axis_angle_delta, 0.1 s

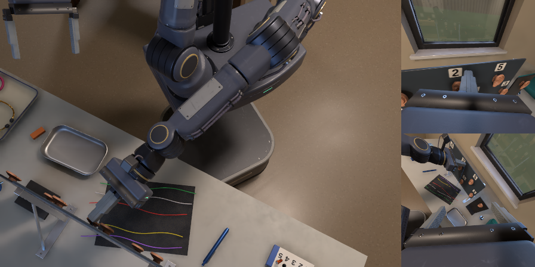R 46 -475 479, 64 -33 -69, 0 -90 43, 110. L 367 -534 313, 29 -92 -27, -95 -30 -1, 0. Camera 619 -413 1147, -35 19 -92, 46 89 0

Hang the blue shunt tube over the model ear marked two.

right position: 0.0 0.0 0.0; rotation: -0.98 -0.18 0.02 0.1
left position: 1.8 1.0 0.0
